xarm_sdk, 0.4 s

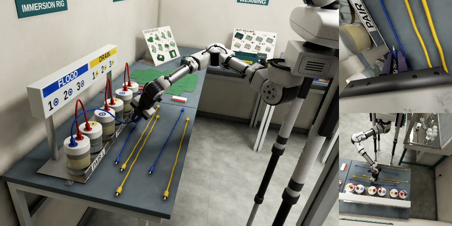R 836 -45 42, 45 -24 -86, -83 24 -50, 13. Camera 484 960 668, 16 -86 -48, -97 -22 8
arm.set_servo_cartesian([836.2, -44.9, 42.0, -149.6, -5.1, -109.1])
arm.set_gripper_position(104)

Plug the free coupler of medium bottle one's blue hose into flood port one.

arm.set_servo_cartesian([831.3, -38.3, 66.7, -149.9, -5.8, -106.3])
arm.set_gripper_position(4)
